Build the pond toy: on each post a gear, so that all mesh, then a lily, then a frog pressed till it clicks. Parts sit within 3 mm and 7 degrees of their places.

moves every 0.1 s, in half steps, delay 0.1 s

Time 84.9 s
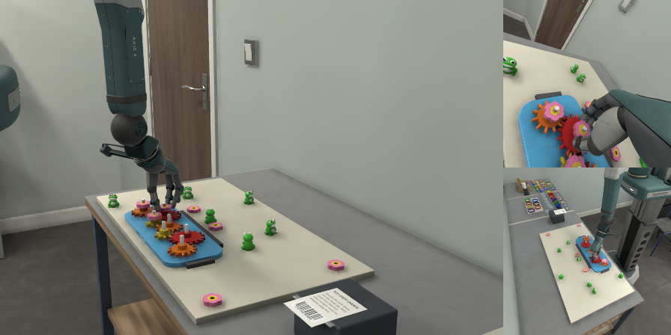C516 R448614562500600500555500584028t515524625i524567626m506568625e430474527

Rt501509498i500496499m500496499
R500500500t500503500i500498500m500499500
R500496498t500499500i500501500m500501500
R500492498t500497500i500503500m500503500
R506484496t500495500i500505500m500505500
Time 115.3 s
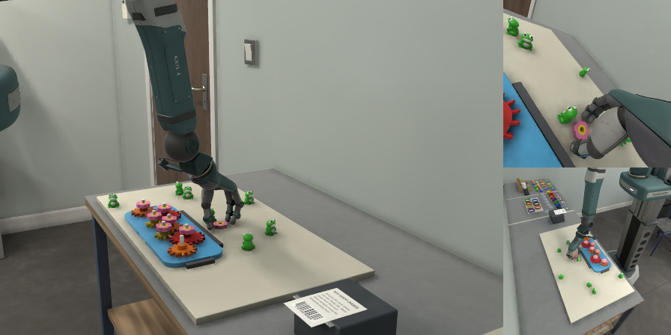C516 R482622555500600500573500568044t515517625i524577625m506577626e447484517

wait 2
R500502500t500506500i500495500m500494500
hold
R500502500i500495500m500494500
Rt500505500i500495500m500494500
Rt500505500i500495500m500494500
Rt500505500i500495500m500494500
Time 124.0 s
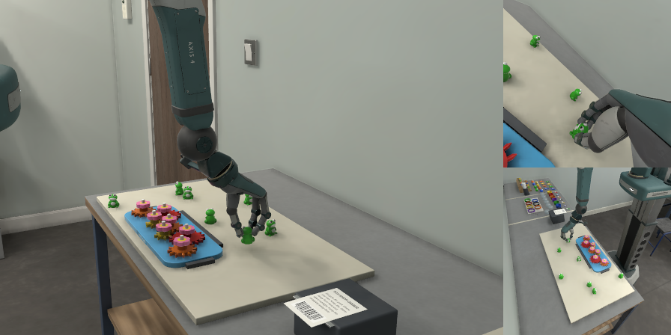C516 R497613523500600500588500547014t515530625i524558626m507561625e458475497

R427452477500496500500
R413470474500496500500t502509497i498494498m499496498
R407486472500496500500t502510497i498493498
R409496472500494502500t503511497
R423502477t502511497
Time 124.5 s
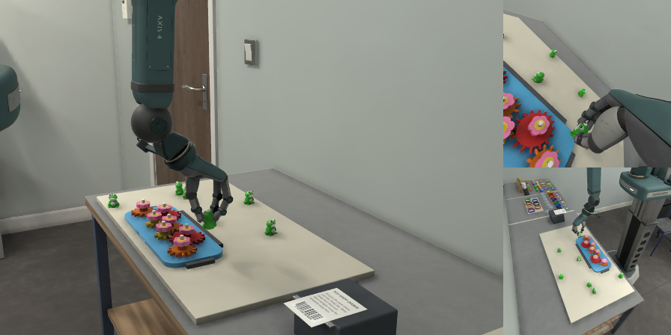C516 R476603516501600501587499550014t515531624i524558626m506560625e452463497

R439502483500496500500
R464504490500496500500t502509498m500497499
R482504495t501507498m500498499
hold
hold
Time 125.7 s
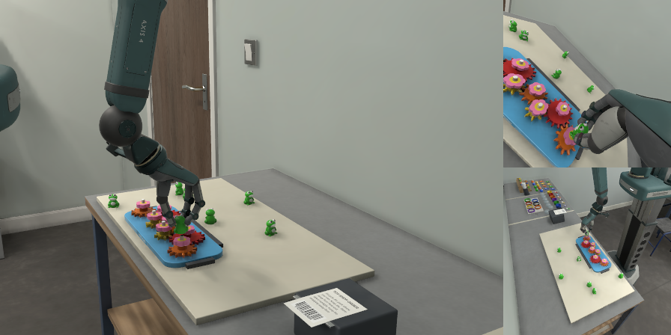C516 R464604513500600500585500553014t515530624i524558626m506560625e451464500

R500514500
hold
R500504500
hold
R500500500
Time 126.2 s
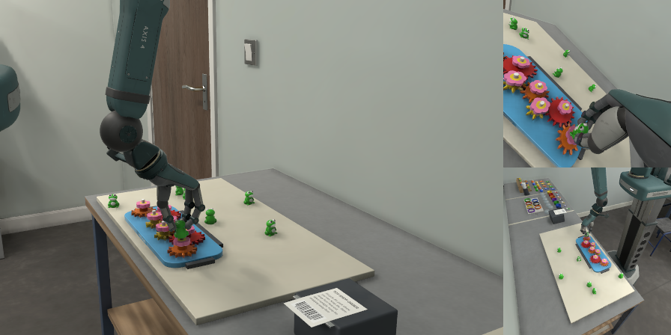C516 R464607513500600500585500553014t515530624i524558626m507560625e452467501

hold
hold
R500512500t502511497i498493497m499497499
R500526498i498492497
R500526498t503511497
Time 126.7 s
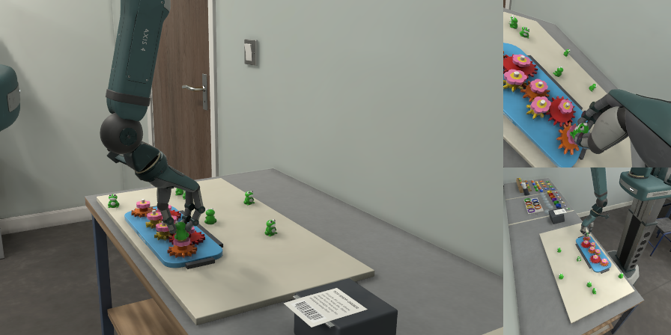C516 R464608513500600500585500553010t515533624i523555625m506560625e453468501

R498520498t501506499i499497499
R498520498t501509498m500496499
Rt501510497i500497499
Rt501512497i499496499m500495499
Rt502514496m500494499
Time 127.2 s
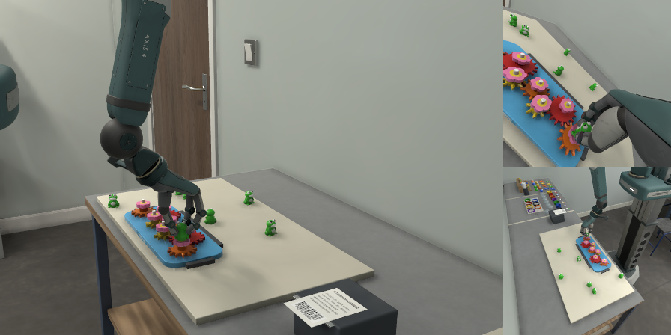C516 R465610513501600501585498553009t515533623i523554624m506559623e454470501

R496516498i499495498
R498504498
R500492500
R502492500
hold
hold
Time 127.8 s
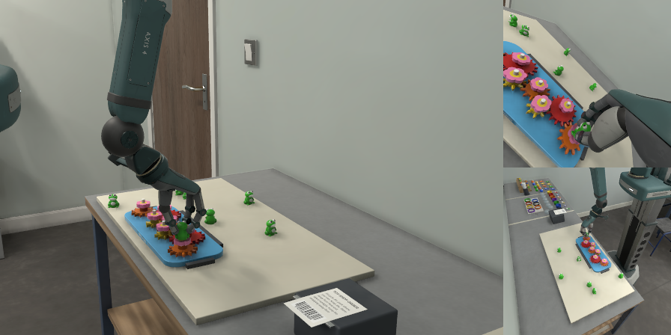C516 R465609513500600500585499553009t515534624i524555625m506560625e453469501

hold
Rt501507498i499497499m500497499
R500498500t500501500i500500501m500500501
Rt500498500i500502500m500502500
R500496500t500496500i500504500m500505500
R500494502t500490500i501513500m500511500
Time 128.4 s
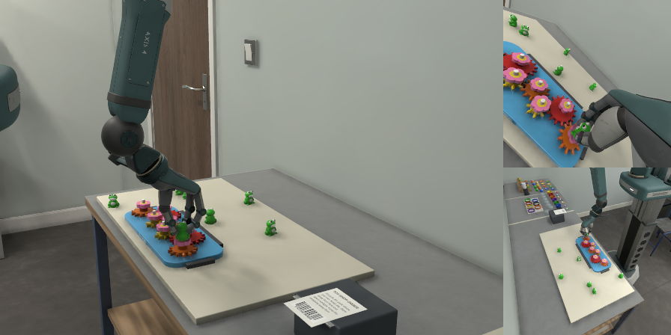C516 R465609513500600500585500553011t515532624i524556626m506561625e453469501

R498488500t500485500i501520500m500513500
R500478500t500489500i499515500m500509500
R506466504t500496500i499506500
R527462519
R550464534
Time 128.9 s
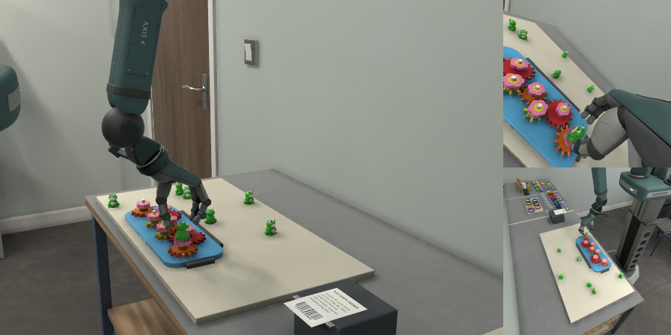C516 R466604513500600500585500553042t515518624i524575625m506574625e451463500

R568478547498498500500
R580492555
R585500556
R585502556500500500500
R583506556
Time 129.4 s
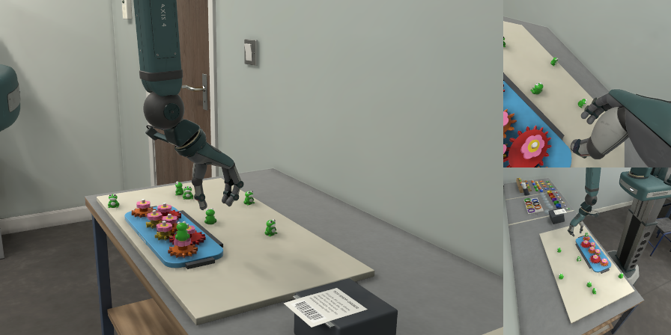C516 R484599526500600500584500554041t515519624i524574626m506575625e449459499

R583510556
R578520553
R572530549
R558542538
R539548526
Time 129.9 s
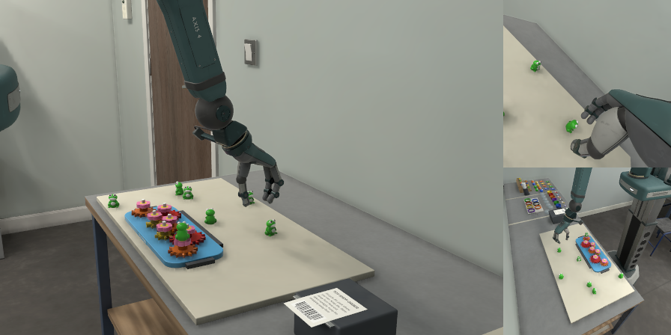C516 R506603541499600500584501554041t515519624i524574626m506575625e453470502

R521540513
R506524504
R500510500500500498500
hold
hold
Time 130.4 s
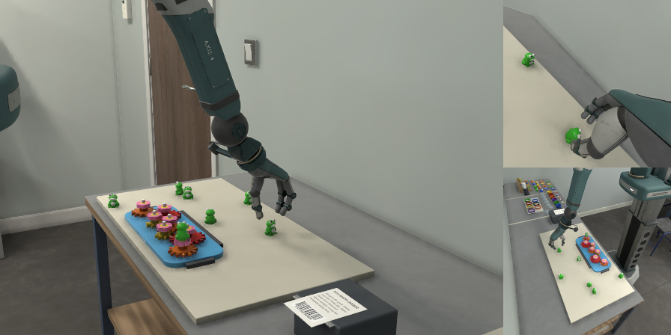C516 R511612545499600500584500554041t515519624i524574626m506575625e456481504

hold
hold
R500514498t500505500i500494500m500495500
R500528498
R500530500t500505500i500494500m500495500
R500520500t500504500i500494500m500495500
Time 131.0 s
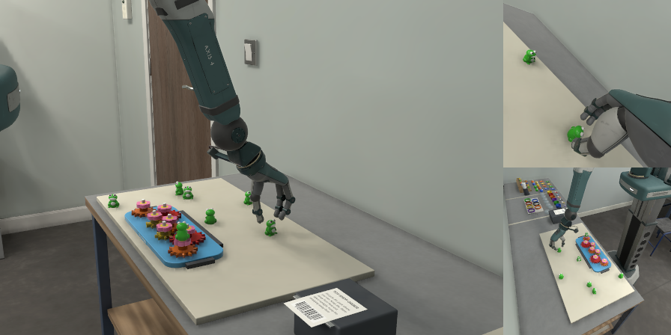C516 R511615545500600500584500554033t515522624i524570626m506571625e456483504

R500512500t500504500i500494500m500496500
Rt500504500i500494500m500495500
Rt500504500i500494500m500495500
Rt500504500i500494500m500495500
Rt500504500i500494500m500495500
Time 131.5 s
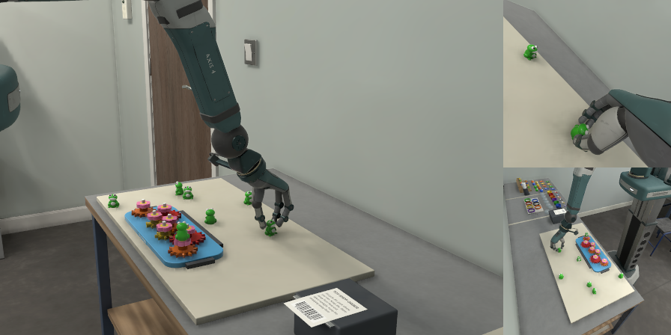C516 R511618545500600500584500554019t515528624i524561626m506564625e457486505

Rt500499500i500499499m500495500
Rt500503499i499497499m500499499
Rt501509498i499496499m500499499
Rt501512497i499495499m500499499
Rt501509498i499496499m500498499
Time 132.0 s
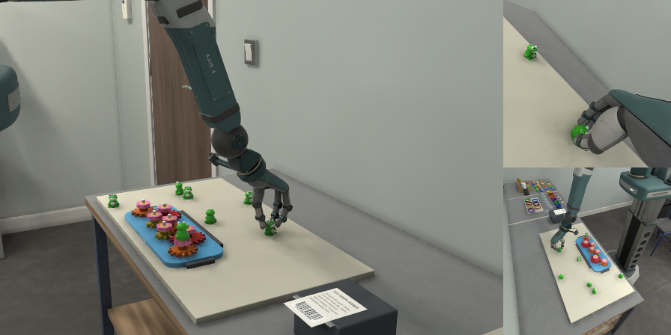C516 R511618545500600500584500554016t515529624i524558626m506561625e457486505

Ri499494498m500496499
Rt501508498
R498490498t501509498
R496474498
R482456495500498500500m500496498
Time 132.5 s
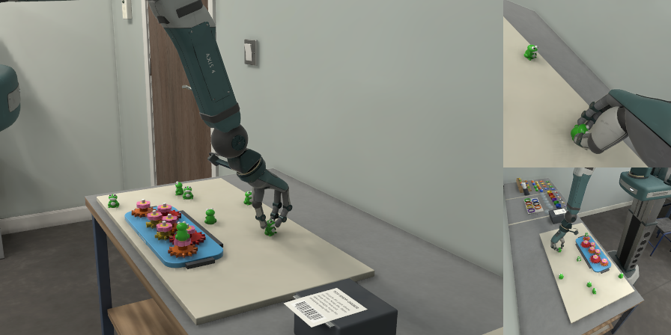C516 R511617545500600500584500554014t515530624i524558626m506561625e456485505

R457444486
R435446477500496500500t501510497
R419460471500496500500t502512497i498494498
R411478468500496500500
R406490466500494500500
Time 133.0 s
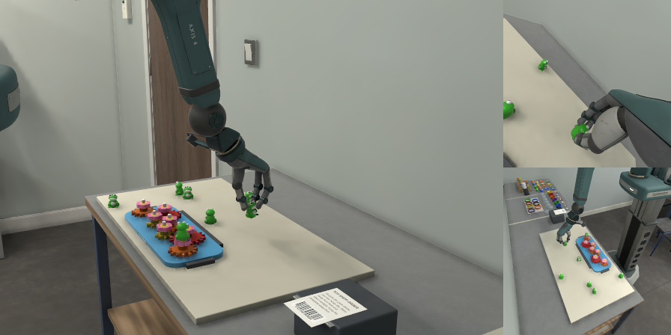C516 R498605540500600500583499556014t515530624i524558626m506560625e452469504

R405496468498494502500
R405498468498494502500
R413500472500494500500
R429504475500494500500
R451504484
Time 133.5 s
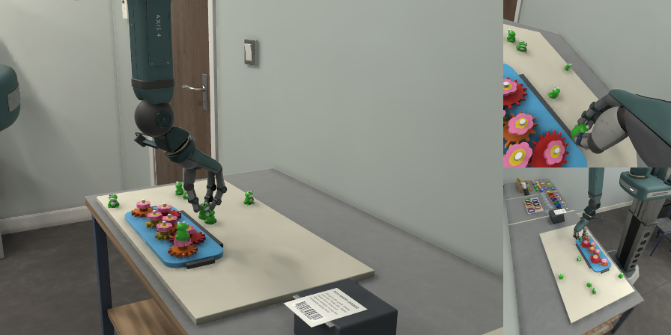C516 R473603531501600500579499561014t515530624i524558626m506560625e447463506

R474502493500498502500
R488502497
hold
R500500500
hold
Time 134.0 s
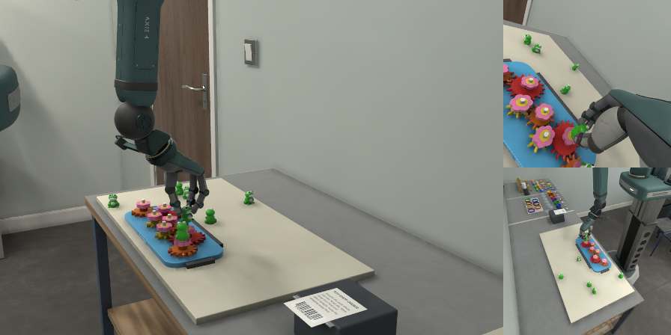C516 R466604528500600500578500562014t515530624i524558626m506560625e446463507

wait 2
R500504500
R500506498
R500510498
R502514500
hold
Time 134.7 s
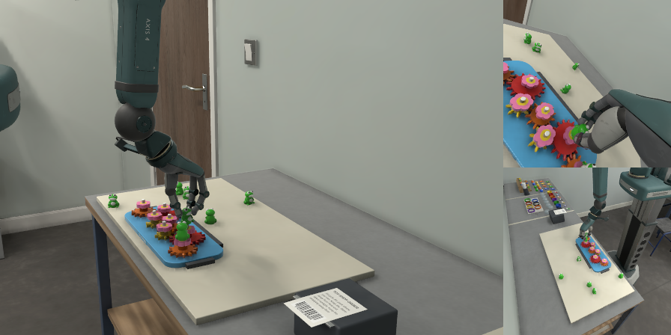C516 R466605528500600500578500562014t515530624i524558626m506560625e446464508

R500502500
hold
hold
hold
hold
R500514500t502515495i499492497m499494497
